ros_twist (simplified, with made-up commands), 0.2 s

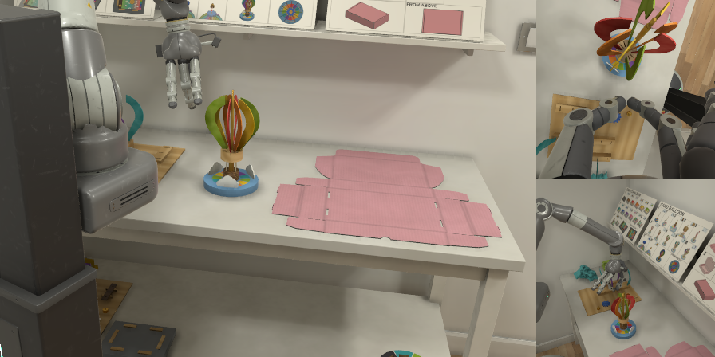R 546 134 234, -3 -23 -97, -84 -52 15, 1, tips 0 -12 174, 30 124 156, 0 13 177, -30 126 156. Base. Camera -609 -752 666, 80 45 -41, 51 -86 5

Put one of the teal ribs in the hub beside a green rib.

twist: {linear: {x: -0.046, y: 0.110, z: -0.008}, angular: {x: -0.04, y: -0.06, z: 1.12}}
gripper: {position: 0.006}
thumb: {thumb_x: 0.000, thumb_y: -0.006, thumb_z: 0.005}
index: {index_x: 0.000, index_y: 0.000, index_z: 0.000}
middle: {middle_x: 0.000, middle_y: 0.000, middle_z: 0.000}
ring: {ring_x: 0.000, ring_y: 0.000, ring_z: 0.000}
cmd_vel: {linear: {x: 0.000, y: 0.000}, angular: {z: 0.00}}
